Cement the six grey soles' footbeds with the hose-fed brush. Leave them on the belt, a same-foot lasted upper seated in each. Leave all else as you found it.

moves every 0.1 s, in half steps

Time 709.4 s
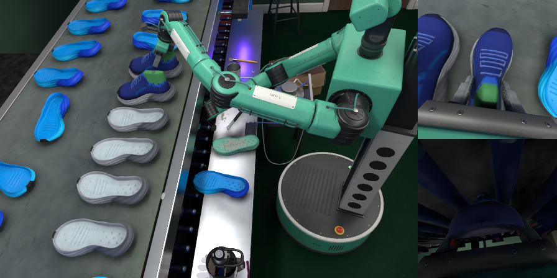C552 R427808515428568511484500401089e551753546 L417705524453588506511500599054e492678444

R500506500500498500500 L489516507
L490510505501504498500
L490512505
hold
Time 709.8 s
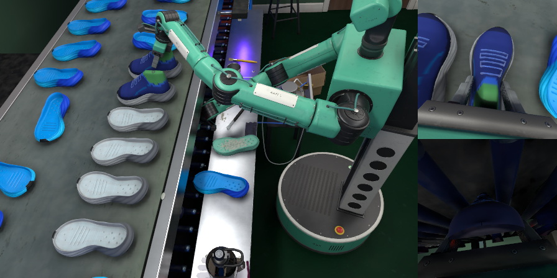C552 R427808515428568511484499401089e551753545 L415706524455589506513500599054e493678448

hold
R504478499504500520500 L496514505501502498528
R511450497506498538500 L497510503
R529428495506498544500 L506492502
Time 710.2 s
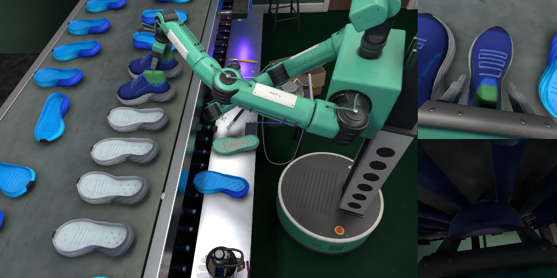C552 R428805515420559513484500401089e554757550 L415706525457590507515500599082e493678448

R549428491506500540500 L520470498
R573438489504500531500 L539436496500502506500
R589442486503498522500e563542544 L554414495499506510500e500460475
R598442484 L563414500495514521500e499456464
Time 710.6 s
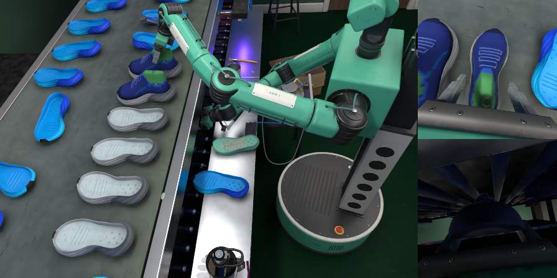C552 R441792513409540514485500401089e567766562 L420696525454588507516501599082e492673443

R601436488499500502500 L569428508489522534500e498464455
R600434498495500496500 L575440515486530548500
R599438512487498494500 L580444520484536554500
R595454536477494494500 L584452520483540558500
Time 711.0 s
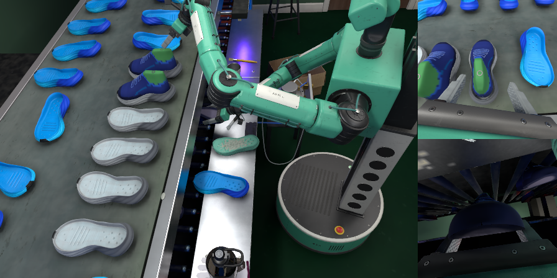C552 R462781513410543511485496401089e577769573 L435682528430571512533518593082e492665432

R592466560468490496500 L585462518483540558500
R586480584458486499500 L582484513485542558500
R580482594450484504500 L578508507485544556500
R576480599444484509500 L575534498486548554500
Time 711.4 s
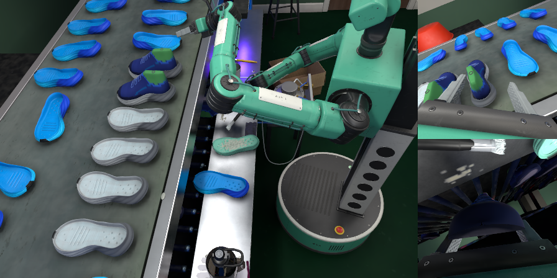C552 R480776528411545489495468406089e599766595 L452679531413540530547545576082e492662421

R576474599443484513500 L573554489487550552500
R578470600442484514500 L573568482487550552500
R578466600442482516500 L575572483487550552500
R574460599442482516500 L577576484487550552500
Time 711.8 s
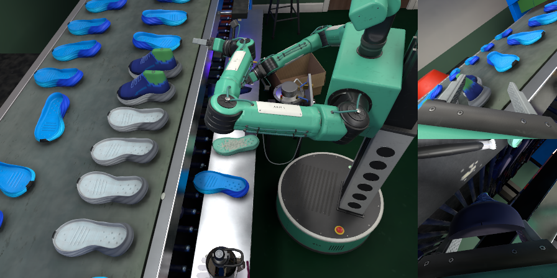C552 R496772548412527461511432427089e626751615 L468692528420511558548570553082e489670407

R571454598445482513500 L577576484487550552500
R564440585451482507500 L578578482487550552500
R557422568458480501500 L578576480487552552500
R547402541467476491500e522396528 L578570486487552551500
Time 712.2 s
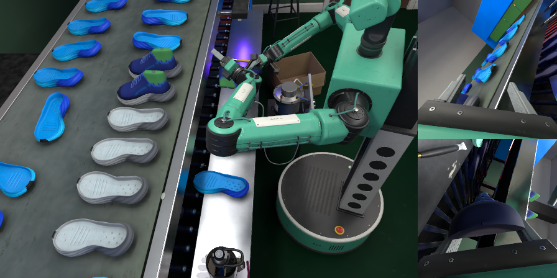C552 R510761565418506443523412458089e638725627 L484708525446493584533590529082e488682394

R537388521473474485500e519412519 L577564496490550549500e501550465
R531374508479470480500e517426512 L578554512492550548500e499544485
R530366504482468479500 L578546524493552546500e497538503
R527370501484470480500 L575536536496552543500e493530521
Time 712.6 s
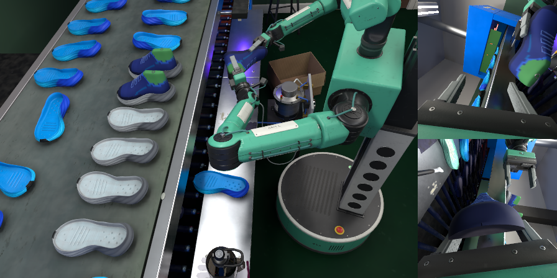C552 R518738568433508426516404476089e642708630 L501720527484486598509598516082e488691390

R525380500485474480500 L566524541498548537500e491524533
R517412499488482485500 L548514533497536527500
R510444501492490493500 L529506520498522518500
R504470499 L515500507
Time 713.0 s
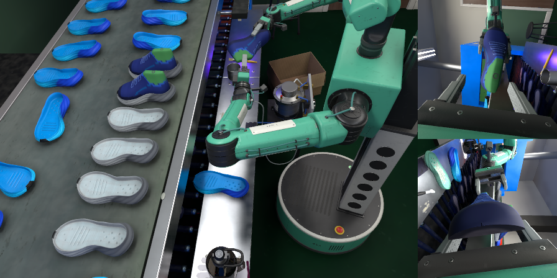C552 R522721568446509417507402484089e643701630 L512724534513487598492599514082e487694396

hold
hold
L501498498
hold
